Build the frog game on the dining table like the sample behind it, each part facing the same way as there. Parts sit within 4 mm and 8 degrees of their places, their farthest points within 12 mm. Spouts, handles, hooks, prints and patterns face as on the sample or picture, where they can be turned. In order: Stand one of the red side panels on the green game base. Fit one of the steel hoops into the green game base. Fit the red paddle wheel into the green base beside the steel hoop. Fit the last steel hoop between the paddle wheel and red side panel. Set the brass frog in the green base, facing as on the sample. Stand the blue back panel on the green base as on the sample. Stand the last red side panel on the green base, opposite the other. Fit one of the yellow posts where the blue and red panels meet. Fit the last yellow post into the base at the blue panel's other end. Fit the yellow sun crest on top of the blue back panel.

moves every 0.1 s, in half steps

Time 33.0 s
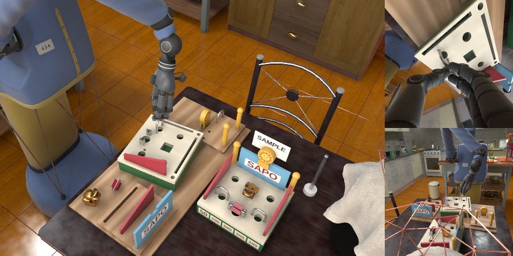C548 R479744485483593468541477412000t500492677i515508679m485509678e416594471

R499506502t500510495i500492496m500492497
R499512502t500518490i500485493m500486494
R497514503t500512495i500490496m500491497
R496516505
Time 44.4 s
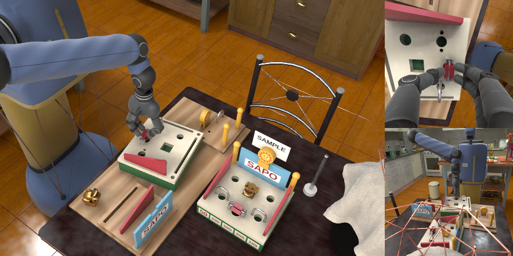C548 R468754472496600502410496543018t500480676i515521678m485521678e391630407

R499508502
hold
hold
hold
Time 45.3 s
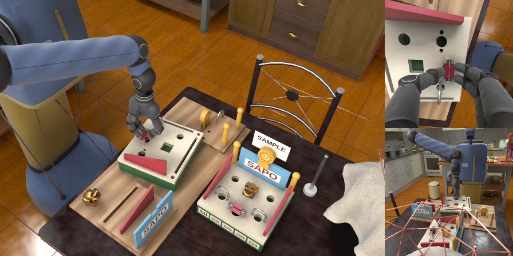C548 R468755472496600502410496543020t500479677i515522678m485522678e391631406

Rt500498500i500502500m500502500
Rt500497500i500503500m500503500
Rt500495500i500505500m500505500
R500494503t500493500i500506500m500506500
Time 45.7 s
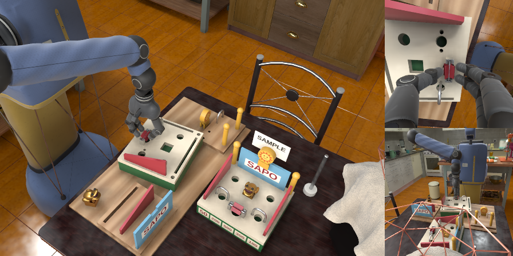C548 R468755472496600502410496543028t500475677i515526678m485526678e392631406

R500486503i500504500m500503500
R500472503e492484504
R503460503500502500500e489476507
R521454512501508498500
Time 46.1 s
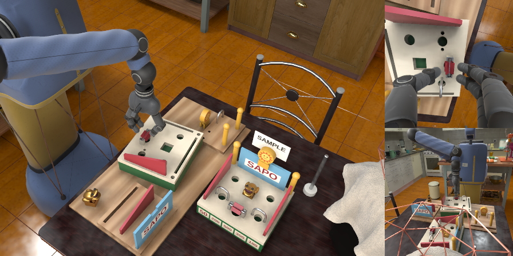C548 R469749472497600502411496544035t500471677i515529678m485528678e390627408

R543456523504516495500
R567470535507524495500
R582484543508530494500
R586494547508530494500e548524517
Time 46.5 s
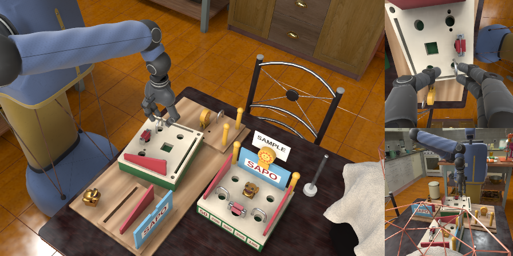C548 R484743480502600507421497561035t500470677i515529678m485528678e396628411

R588496548509530492500e549526520
R588500551511532493500e548530517
R587504549511532493500
R585508548512530492500
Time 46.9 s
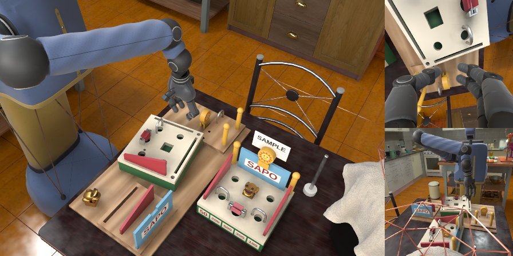C548 R502743489507599513435495576035t500470677i515529678m485528678e408633417

R587510549514530493500
R588514548512532495500
R587518549512530495500e552546523
R582522548514530496500e547548522
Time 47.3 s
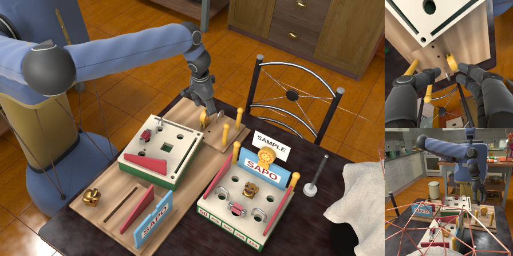C548 R522747500514597520454488588035t500470677i515529678m485528678e420643422

R578526544514530496500e546554520
R564532539512526495500
R553534534511522496500
R535532524508516496500
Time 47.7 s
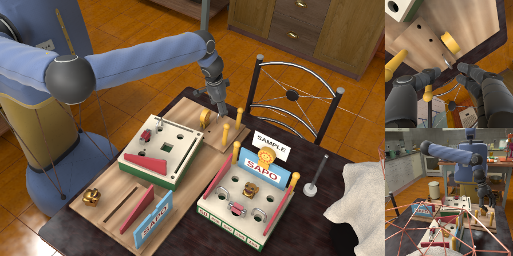C548 R538755509520594527473479594035t500470677i515529678m485528678e429654427

R521528515505512497500
R508516509504508498500
R500508506
R500502503
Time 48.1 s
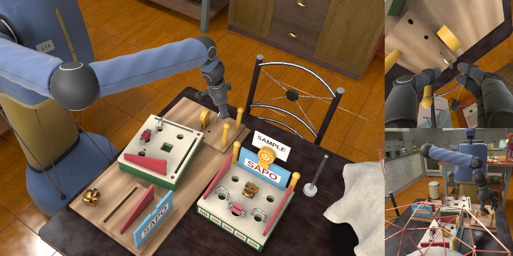C548 R540758510522594528477477595035t500470677i515529678m485528678e431659426

hold
hold
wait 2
R502506507t500505500i500495500m500495500
R504514511
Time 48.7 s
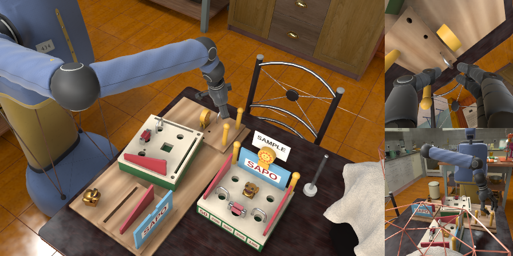C548 R540760511522593528477477595031t500473677i515527678m485526678e432659426

R505520512t500505500i500495500m500495500
R507520511t500505500i500495500m500495500
R504514508t500505500i500495500m500495500
R500506503t500505500i500495500m500495500
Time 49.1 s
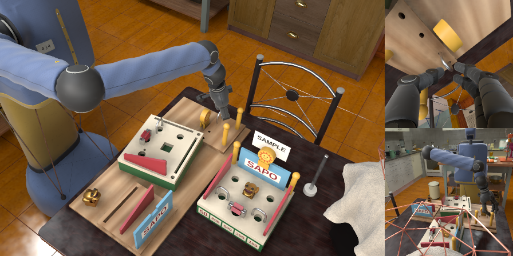C548 R542764512522594528477477595018t500479677i515521678m485520678e434662428

R499500502t500505500i500495500m500495500
Rt500505500i500495500m500495500
Rt500505500i500495500m500495500
Rt500505500i500494500m500495500
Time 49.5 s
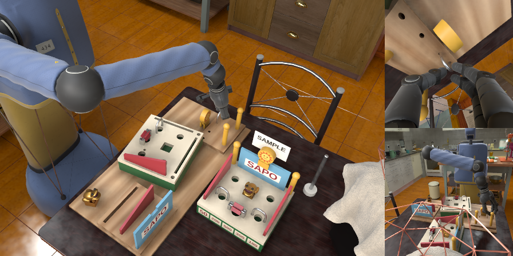C548 R541764512522593528477477595007t500485677i515515678m485515678e434662428

Rt500505500i500494500m500495500
Rt500505500i500494500m500495500
Rt500502500i500499500m500495500
Rt500503498i500497498m500499499
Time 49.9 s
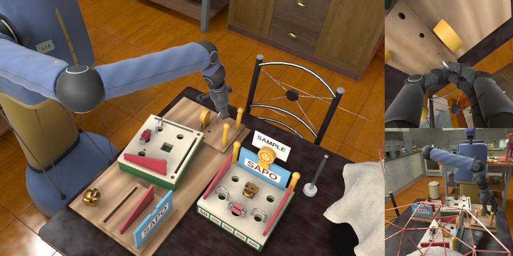C548 R541764512522593528477477595000t500488677i515512679m485509678e434662428

Rt500507497i500493497m500497498
Rt500510495i500490496m500494497
Rt500511495i500489496m500494497
Rm500495498
Rt500509496
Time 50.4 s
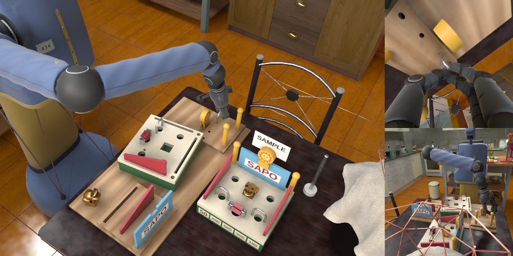C548 R541764512522593528477477595000t500491676i515511678m485504675e434662428

Ri500488495
hold
R500494503
R500488503
R499474502498498499500
R499462502497494497500e496470507
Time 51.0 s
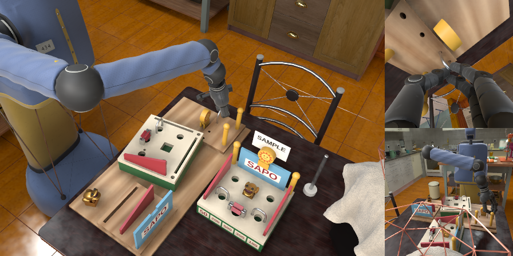C548 R542762512522593528477477595000t500491676i515511678m485504675e433661428

R494458500494486498500e497460513
R488460498490476497500e497462513
R485468493485470496500e495464512
R481470489484468494500e491458511
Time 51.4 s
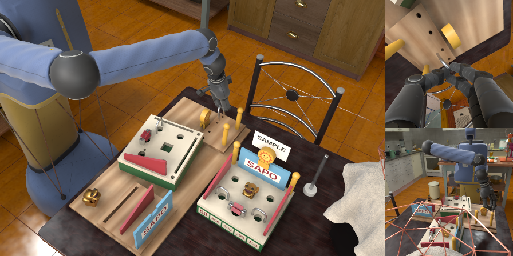C548 R540754511521594525464484592000t500491676i515511678m485504675e432651430

R475474487485466496500e488458508
R473476485485466496500e485460506
R473480482485466496500e485462506
R470482483485466496500
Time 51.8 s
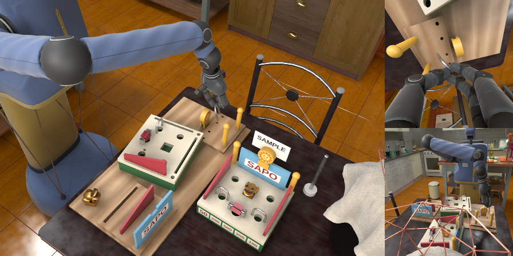C548 R534749507519596519438497578000t500491676i515511678m485504675e428641431

R471482481487466497500
R471484481486466498500
R471486481486466498500
R470486483486466498500
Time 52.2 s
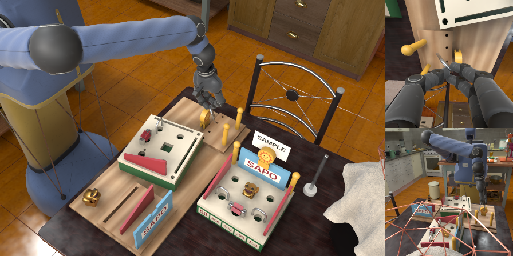C548 R527745501517598513419506559000t500491676i515511678m485504675e423634432

R467488483487466500500
R469488481487466500500e485466508
R469490481486466501500e485464511
R470488480486466501500e487470510
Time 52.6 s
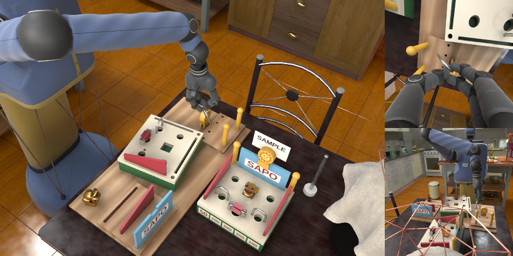C548 R520743497515599508407511535000t500491676i515511678m485504675e419625433

R469490481487464500500e484472507
R470490480489466501500
R469492481487466502500
R469492481487466502500
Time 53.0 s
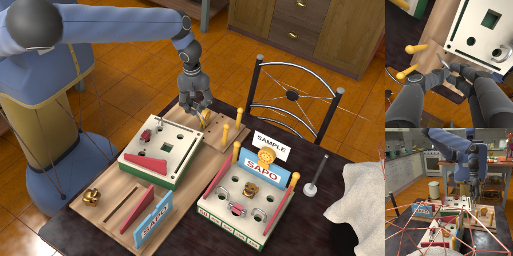C548 R513742491513599502401513507000t500491676i515511678m485504675e415618434

R469492481487466502500
R470490480489466504500
R470492480488466505500
R469494481488464505500e487472515
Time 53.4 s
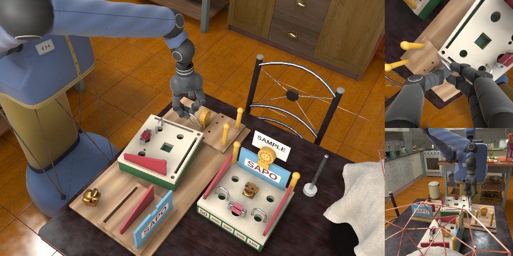C548 R507741487511599497402510483000t500491676i515511678m485504675e411613436

R470494483488464505500e486472514
R469492481488466505500e485476511
R470494480489466507500e485478508
R470494480489466507500t500508497i500487495e485480508
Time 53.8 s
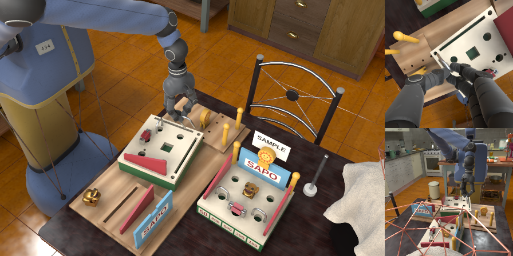C548 R499740481508599490412503453000t500491676i515511678m485504675e407606439

R469494481489466507500e487480510
R469496481491466508500e487480510
R469494481491466508500
R469496481489466509500
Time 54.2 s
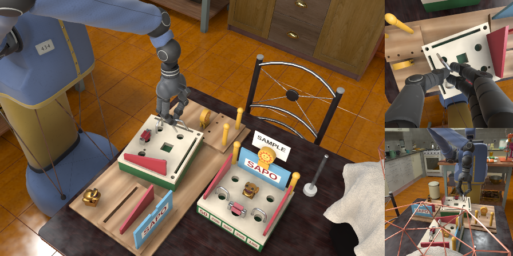C548 R492739476506599485427494431000t500491676i515511679m485504675e403601441

R469496481489466509500
R469496481489466509500
R470496480491466511500e492504485
R469496481491466511500e494512476
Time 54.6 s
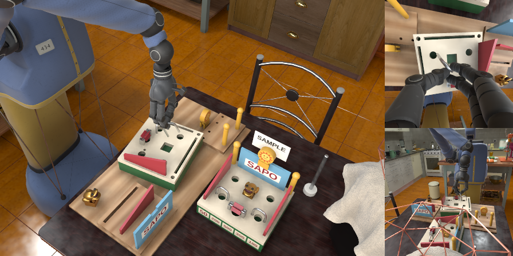C548 R486739472504598480446485417000t500491676i515511679m485504675e400599442

R470498480491466511500
R469498481491466511500
R469498484491468511500e494510482
R470498483491466514500e496518473
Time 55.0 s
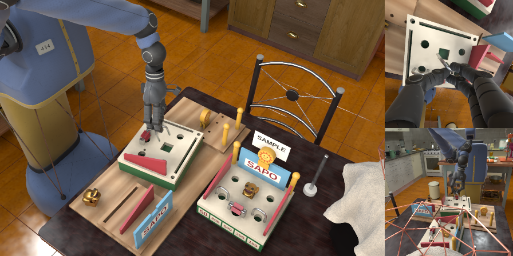C548 R478739466503596474474475407000t500491676i515511679m485504675e398598439

R468502479491466514500e495504490
R470500480491468514500e493490505
R470500483491468514500e495490509
R469502484493466515500i500486494m500497499e495490506
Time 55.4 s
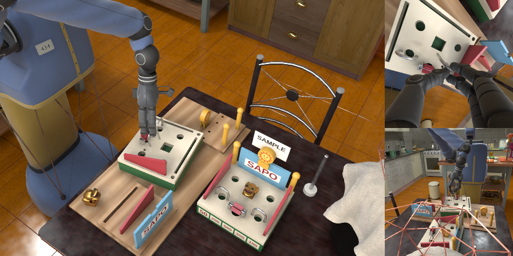C548 R471740461500595468502468405000t500491676i515511679m485504675e396597439

R470502483493468515500
R471504481493470515500
R473508485494472513500e502514486
R479510490495476512500e506530468
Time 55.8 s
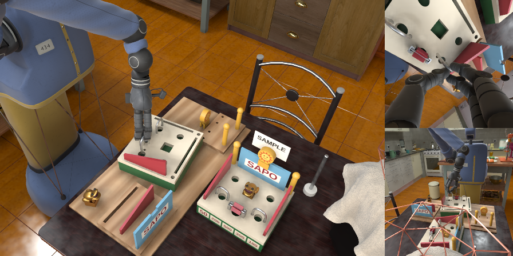C548 R465741457498593463528465411000t500491676i515511679m485504676e395597439

R485514493495482509500e512528476
R494518498498490506500e516518493
R499512504e513510498
R499506504e508508496
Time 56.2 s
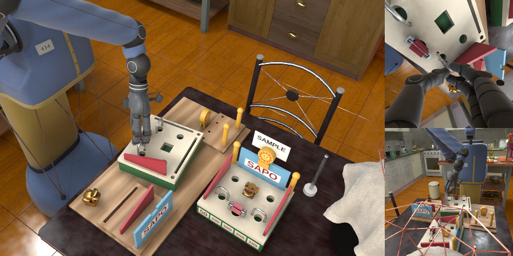C548 R463745455497592462538466414000t500491676i515511679m485504676e397600436

Re504506495
hold
hold
hold
hold
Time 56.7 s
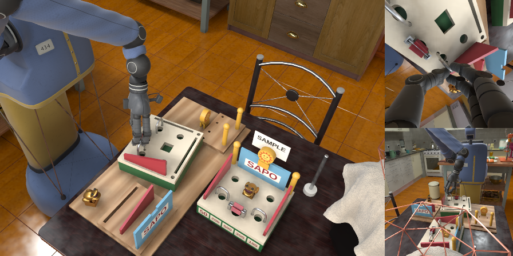C548 R463746455497592462538466414000t500491676i515511679m485504676e397601436

R499498502497500497500
R497502500497500495500
R496504502498502493500
hold
